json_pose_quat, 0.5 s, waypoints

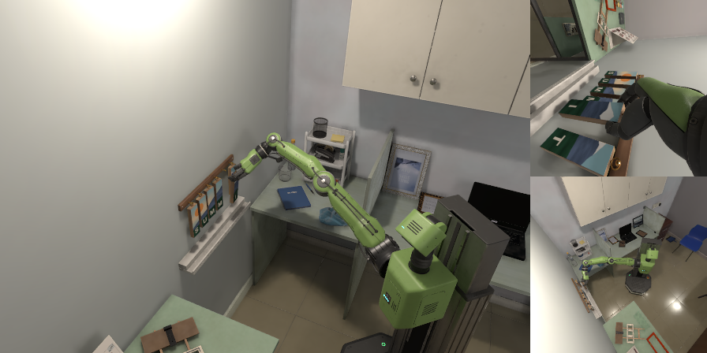R 488 -709 1033, 57 -51 -64, 66 75 -2, 42, tips 24 30 123, 21 85 125, 4 88 125, -10 38 59. Base. Camera 860 749 2050, -27 -78 -57, -95 32 1
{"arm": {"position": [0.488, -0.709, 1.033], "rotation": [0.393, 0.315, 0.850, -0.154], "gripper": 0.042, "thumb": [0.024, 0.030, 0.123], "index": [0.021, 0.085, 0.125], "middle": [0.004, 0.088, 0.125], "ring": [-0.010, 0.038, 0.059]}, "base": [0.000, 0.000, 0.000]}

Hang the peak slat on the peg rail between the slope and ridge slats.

{"arm": {"position": [0.508, -0.730, 1.030], "rotation": [0.415, 0.343, 0.820, -0.192], "gripper": 0.027, "thumb": [0.024, 0.039, 0.120], "index": [0.020, 0.076, 0.124]}}
